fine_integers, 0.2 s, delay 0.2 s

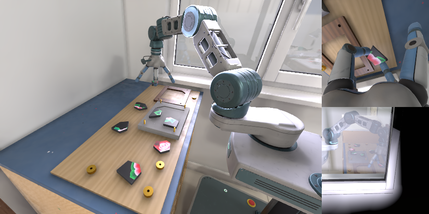R 645 -173 73, 1 0 -100, 55 -84 1, 45, tips 0 -32 157, 110 0 149, 0 32 157, -109 0 150. Base. Camera 216 545 393, 40 -76 -51, -87 -49 4
64474,-17288,7317,30036,8995,188,4504,0,-3157,15673,10989,0,14924,0,3247,15729,-10901,0,14963,0,0,0

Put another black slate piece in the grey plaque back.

57223,-10470,8221,24017,20209,54,3018,0,-2855,15587,10977,0,14933,0,2704,15575,-10882,0,14978,3,1,1
